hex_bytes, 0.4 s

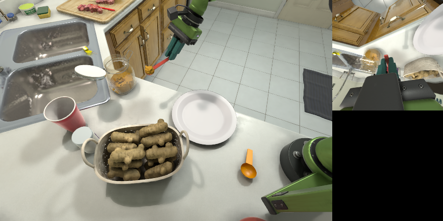R 17 372 485, -46 87 -17, 68 22 -70, 10. Camera 533, 0 84 54, 100 0 0

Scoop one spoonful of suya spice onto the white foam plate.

985BEC7C6784829738FFF
